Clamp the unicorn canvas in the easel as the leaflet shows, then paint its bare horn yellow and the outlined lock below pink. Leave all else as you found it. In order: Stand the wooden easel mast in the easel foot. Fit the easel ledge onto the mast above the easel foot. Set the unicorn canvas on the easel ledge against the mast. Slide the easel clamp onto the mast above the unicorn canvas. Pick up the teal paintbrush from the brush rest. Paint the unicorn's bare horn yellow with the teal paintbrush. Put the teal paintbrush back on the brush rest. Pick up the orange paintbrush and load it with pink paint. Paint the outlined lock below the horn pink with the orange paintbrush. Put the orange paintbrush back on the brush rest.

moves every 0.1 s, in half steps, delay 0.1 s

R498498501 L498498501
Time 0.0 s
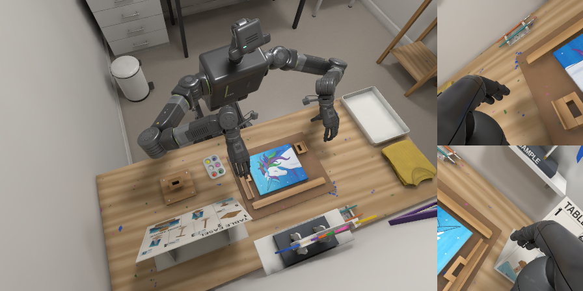C565 R520731338500600500540500409096t515488623i521606624m504606625r487607622l472604602e435706347 L618751384500600500460500591096t515512623i521394624m504394625r488393622l472396602e647737466

hold
Li501500500r500511501l500502501
Li502500500m501500500r500542494l502524507
Li502500500m502500500r502563467l506554496
Lr503549448l507560468
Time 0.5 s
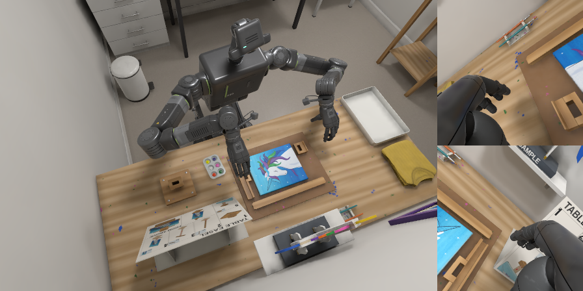C565 R520731338500600500540500409096t515488623i521606624m504606625r487607622l472604602e435706347 L618751384500600500460500591096t515512623i523395624m505394625r487425619l473412608e647737466

Ll505537455
Ll501510466
Ll500500486
Lr500500498l500498495
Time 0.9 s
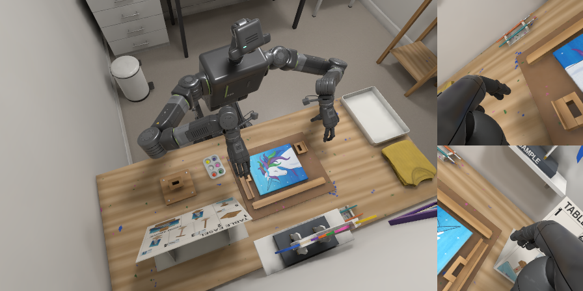C565 R520731338500600500540500409096t515488623i521606624m504606625r487607622l472604602e435706347 L618751384500600500460500591096t515512623i523394624m506394625r490460571l479462564e647737466

Lr500499496l500499497
Ri501500500r500489501l500498501
Ri502500500m501500500r500458494l502476507 Lr500500498
Ri502500500m502500500r502437467l506446496
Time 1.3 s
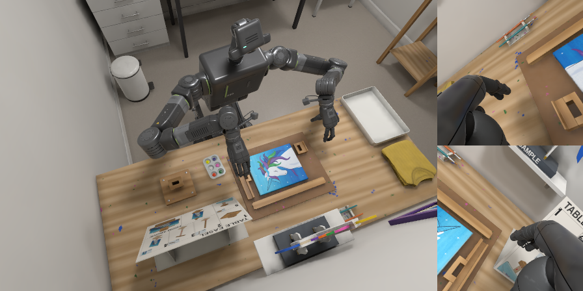C565 R520731338500600500540500409096t515488623i522605624m504606625r487598622l472602604e435706347 L618751384500600500460500591096t515512623i523394624m506394625r490459567l478461560e647737466

Rm502500500r503451448l507440468
Rl505463455
Rl501490466
Rl500500486
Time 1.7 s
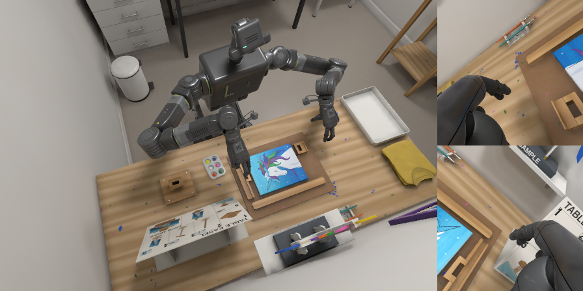C565 R520731338500600500540500409096t515488623i523606624m506606625r490540572l479537570e435706347 L618751384500600500460500591096t515512623i523394624m506394625r490460567l478461560e647737466

Rr500500498l500502495 Li500502501
R497498502r500501496l500501497 L485494479501498506500t500499500i500504501m500501500
R494498501499500498500 L466490444505496516500t500491502i500507502m500505500r500500498l501500499
R492498498r500500498 L448492415509496523500t500498501i501503500m500503500r500500499l501500500
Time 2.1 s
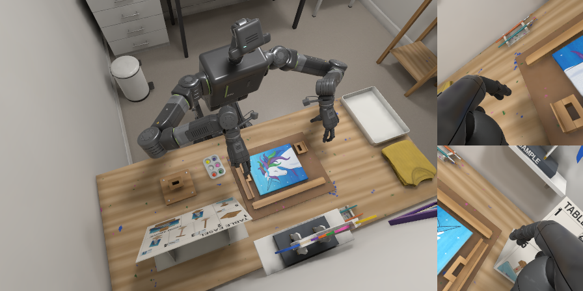C565 R520731338500600500540500409096t515488623i523606624m506606625r490540568l478539560e435706347 L616750382497600501459498591096t515512623i523398625m506394625r490460567l478461560e647738464

R491500496501500497500r500500499 L444496408509496523500t500495501i501503500m500505500e473504383
R492498498 L443502410508496521500t500495500i500503499m500505500e473492402
R492498502 L443506413506496517500i500504500m500505500e468494409
R495498503499500498500 L441514414504498514500t500496500i500505500m500505500
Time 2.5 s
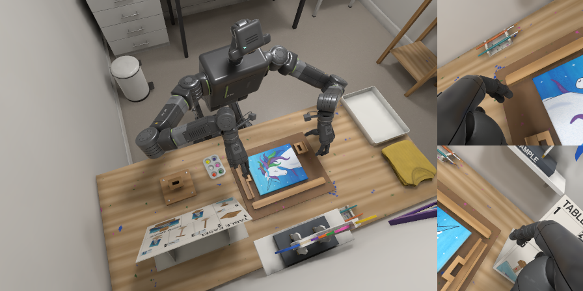C565 R518731337501600500540500409096t515488623i523606624m506606625r490540566l478539560e433706348 L605750363481598507457485589086t515503625i524403625m506401625r490460566l479461560e642740441

R495500503 L441520414502500508500t500496500i500505500m500506500
R496498500500502496500 L442524416t500495500i500505500
R494498501 L440526417497502499500t500495500i500505500m500505500
R493498500 L440530417496504493500t500496500i500505500m500505500
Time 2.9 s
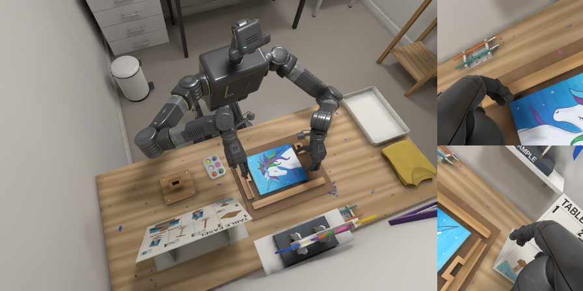C565 R517732337503600500540499408096t515488623i523606624m506606625r490540566l478539560e431707348 L593755345476597510458481589074t515498625i524409625m506407625r490460566l479461560e633741423

R494498501499502498500 L441532419493506488500t500495500i500505500m501505500
R495498499 L441532419491508485500t500491500i500505500m501509500
R493498500499502498500 L442532420490510480500t500495500i500505500m500505500
R490496499499502498500 L443532418488510477500t500493500i500505500m500509500
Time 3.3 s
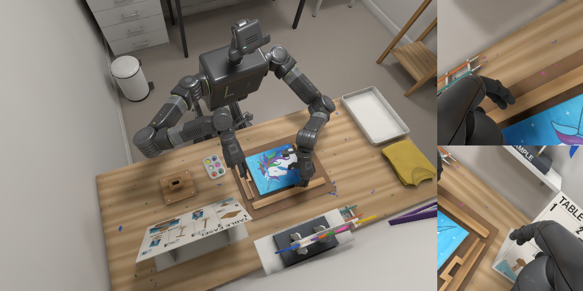C565 R516732336504600500539498408096t515488623i523606624m506606625r490540566l478539560e430707349 L581762328484599507461487591059t515490625i524416625m507416625r490460566l479461560e622741410

R487496498499502498500 L442532416486512473500t500496500i500505500m500505500
R490496499499502498500 L457522437488508479500i500505500m500505500
L480510470t500497500i500504500m500503500
L500500496496502498500t500496500
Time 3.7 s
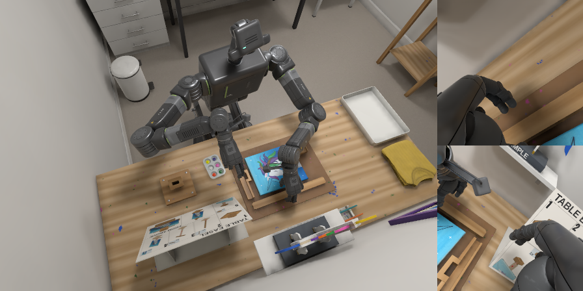C565 R514731335506600499537497407096t515488623i523606624m506606625r490540566l478539560e427708350 L571768313500600501466499594048t515486625i524422625m506422625r490460566l479461560e608740399

Lt500492499i500504499m500504499l500500499e504494502
Lt500499500i500501500m500501500l500500499
Lt500501500m500499500l499500500
Lt500502500l500500501
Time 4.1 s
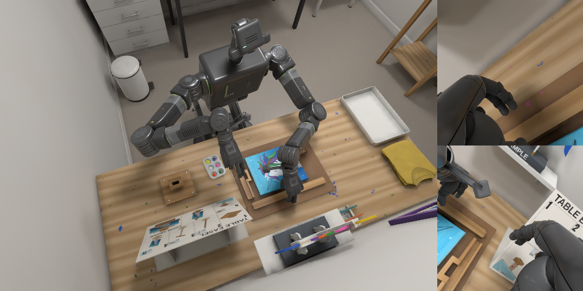C565 R514731336506600499537497407096t515488623i523606624m506606625r490540566l478539560e427708350 L572768313500600500467500594041t515481624i524425625m506425625r490460566l479461559e608739399

Lm500499500
R503496505 L502496503
L503496505
hold
hold
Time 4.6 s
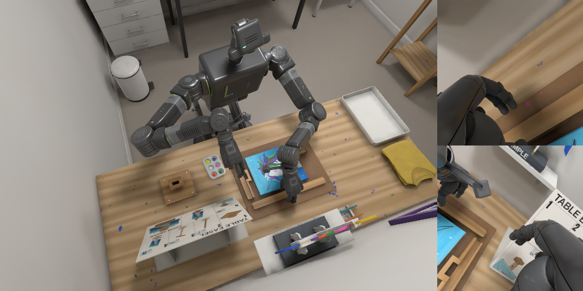C565 R514731336506600499537497407096t515488623i523606624m506606625r490540566l478539560e427708350 L572768313500600500467500594043t515482624i524424625m506424625r490460566l479461560e608739399

hold
L502522499500498500500
L502546496
L502552496
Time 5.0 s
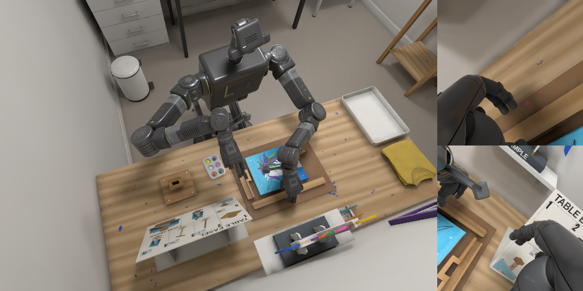C565 R514731336506600499537497407096t515488623i523606624m506606625r490540566l478539560e427708350 L572770313500600500466500594043t515482624i524424625m506424625r490460566l479461560e608740399

L502538499
L501528502
L501522502
L501512502
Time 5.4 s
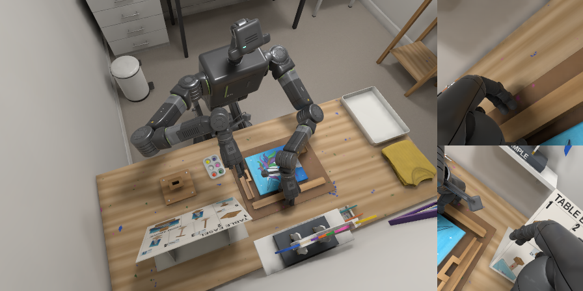C565 R514731336506600499537497407096t515488623i523606624m506606625r490540566l478539560e427708350 L572779312500600500466500594042t515482624i524424625m506424625r490460566l479461560e607745400

hold
hold
Lt500498500i500503500m500503500
Lt500496500i500505500m500505500
Lt500496500i500505500
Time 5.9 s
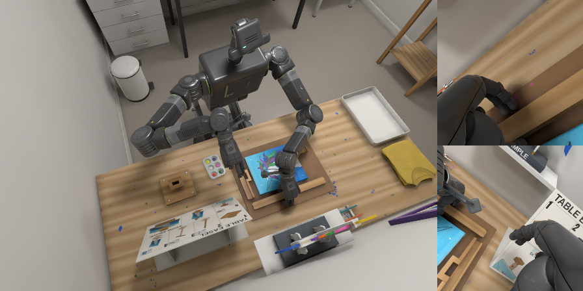C565 R514731336506600499537497407096t515488623i523606624m506606625r490540566l478539560e427708350 L572780312500600500466500594042t515482624i524425625m506425625r490460566l479461560e607745401

Lt500496500i500505500m500505500
Lt500497500i500505500m500505500
Lt500496500i500505500m500505500
Lt500501500i500501500m500505500
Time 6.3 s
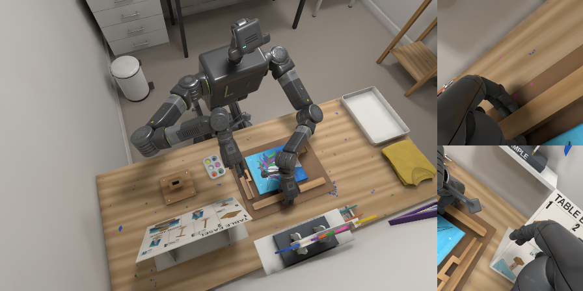C565 R514731336506600499537497407096t515488623i523606624m506606625r490540566l478539560e427708350 L572780312500600500466500594031t515477624i524432626m506431625r490460566l479461560e607746401

Lt500494499i500504499m500503499l500500499
Lt502477494i499511497m499509496r500500498l500500498
Lt504463486i498518494m499515493r500500497l501500497
Lt504460483i497520493m499518492r500500497
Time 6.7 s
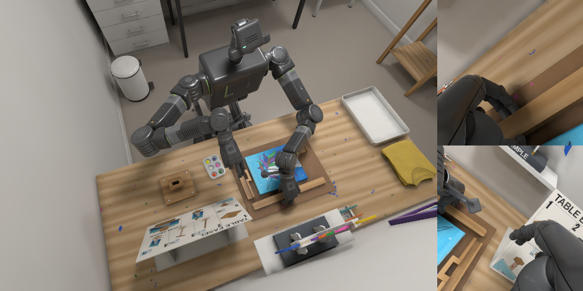C565 R514731336506600499537497407096t515488623i523606624m506606625r490540566l478539560e427708350 L572780312500600500466500594027t515476624i524434625m506434625r490460564l479461559e607746401

Lt504460482i497522492m499519491r500500497l501499497
Lt504461483r500500497
Li496522492m499520491r500500497l500500498
Lr500500497l500500498
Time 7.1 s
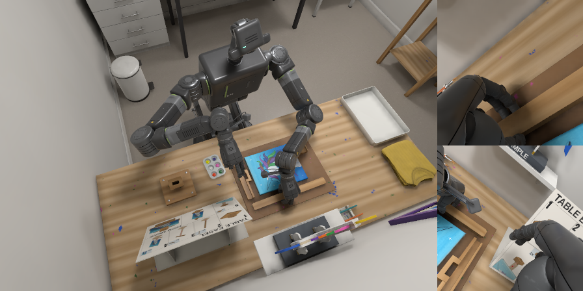C565 R514731336506600499537497407096t515488623i523606624m506606625r490540566l478539560e427708350 L572780312500600500466500594025t515475624i525434625m506434625r490460561l479460555e607746401

hold
R492492502502500499500 L502482503r500499498l500499498
R478486499506502494500 L502456503499500498500
R465478496505502490500 L508428505498502492500
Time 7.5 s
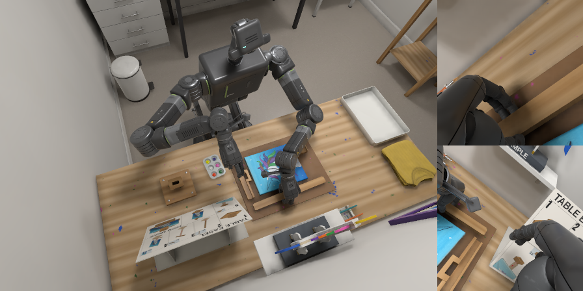C565 R513731336506600500537498407096t515488623i523606624m506606625r490540566l478539560e427708350 L572778312500600500466500594025t515475624i523434625m505434625r491460558l479460553e607745401

R457474495507502489500 L514414508498502485500r499499499l500499498e508450486
R453472496506502487500 L523412512498502478500e512444488
R450470495508502486500 L533416515497504472500
R446470495510502482500 L537422519497506469500m500519491r500499499
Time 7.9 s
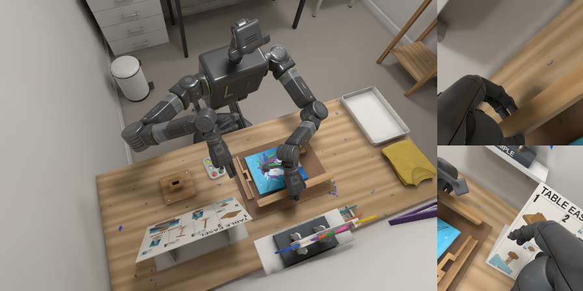C565 R504726334515599505536499407096t515488623i523606624m506606625r490540566l478539560e417709356 L576762313512599499468505595025t515475624i523434625m505434625r490459557l478458551e609737399

R442474498512502481500 L543430521496508467500
R442486500512504481500 L544438522495508465500
R444500501511504479500 L545450524494508466500
R451522504511504479500 L539462526495510468500
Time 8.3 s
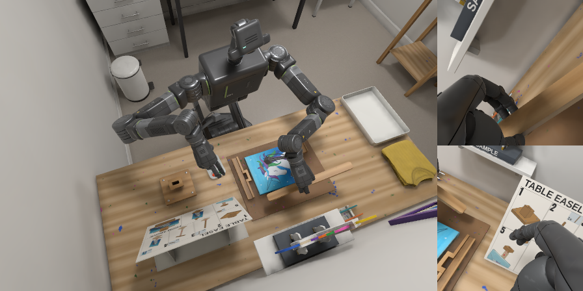C565 R493722334528595512534502406096t515488623i523606624m506606625r490540566l478539560e405712367 L585749317535594494476515596025t515475624i523434625m505434625r490458556l478458551e613728400

R457548510511502479500 L534472526496510470500
R470550511510502485500 L524482520497508476500
R485528507 L511490510497504488500
hold
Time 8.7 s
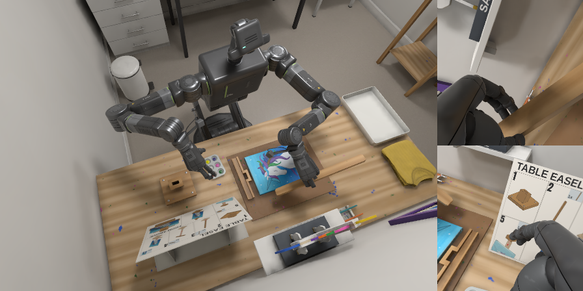C565 R486730335540590518532505406096t515488623i523606624m506606625r490540566l478539560e394716382 L592743321551585489485521596025t515475624i523434625m505434625r490458556l478458551e619725403

hold
hold
L500496504
R500488504e499492503 L500486504e497496502
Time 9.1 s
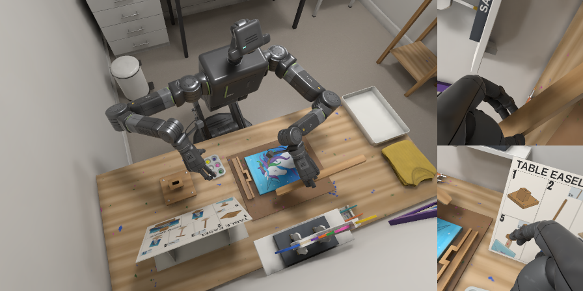C565 R486731335540590518532505406096t515488623i523606624m506606625r490540566l478539560e393716383 L592744321551585489485522596025t515475624i523434625m505434625r490458556l478458551e619725404

R500476504497500499500e498482504 L500474504499500498500e490496503
R500464504e499468505 L500460504e484490505
R500454504e499462503 L499454505e481486507
R500444504e503458498 L500442504e478476506
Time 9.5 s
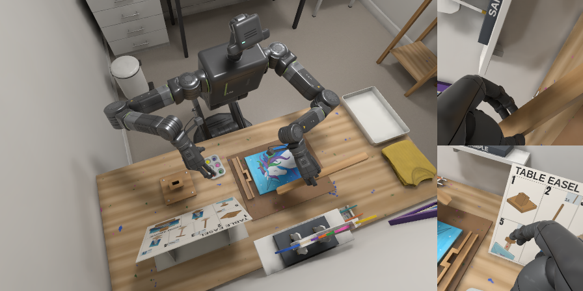C565 R486725335540590517533504405096t515488623i523606624m506606625r490540566l478539560e393712384 L592738321552585488485522596025t515475624i523434625m505434625r490458556l478458551e618724404

R500446504e504460495 L501446502e478474506
R502452503e502460499 L501452502e482472509
R501456502e501460502 L501458502t503460482r500499500e485470509
R501456502e501460502 L502456503e486468508
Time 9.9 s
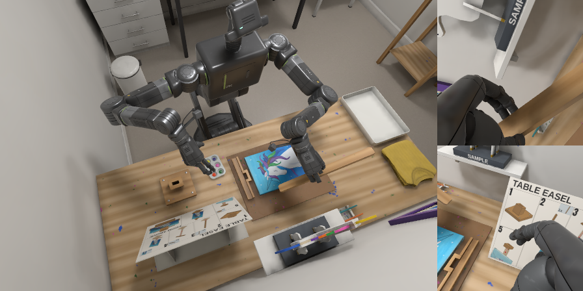C565 R486715336540590517533504406096t515488623i523606624m506606625r490540566l478539560e393704384 L591727321552585488485522596025t515475624i523434625m505434625r490458556l478458551e613718406

R501460502e501462502 L501460502e486468508
R502460503e501462502 L499460503e486468508
R502456503e503462501 L501456502e485466507
R501454502e502462499 L501454502e485466507
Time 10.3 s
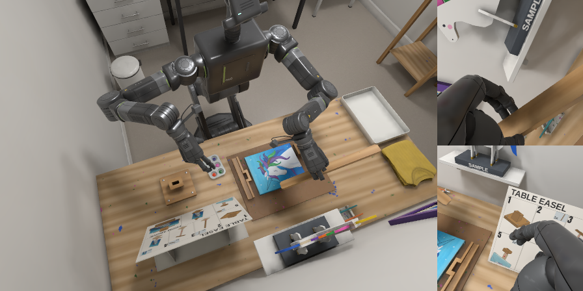C565 R486707335540590517533504406096t515488623i523606624m506606625r490540566l478539560e394696384 L591719321552585488485522596025t514475624i523434625m505434625r490457556l478458551e611712407

R503454501e502460499 L501454502e485466507
R504456502e503460501 L501456502e485466507
R502456503e503458501 L502456503e487466506
R501456502e503460501 L502456503e486468504
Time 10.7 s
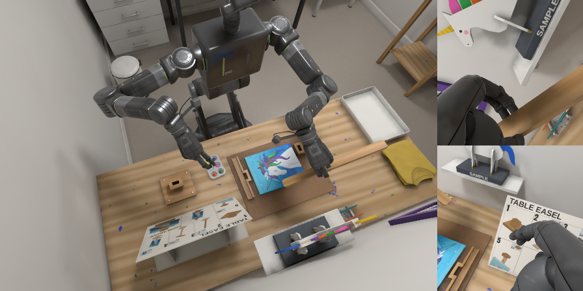C565 R486698335540590517533504406096t515488623i523606624m506606625r490540566l478539560e394688383 L592710321552585488485522596025t514475624i523434625m505434625r490457556l478458551e608705408

R501456502e503462501 L501456502e486470504
R501456502e502464499 L501458502e485470502
R501460502500500500500e502466499 L501462502e485474502
R501466502e501466502 L501468502e483480503
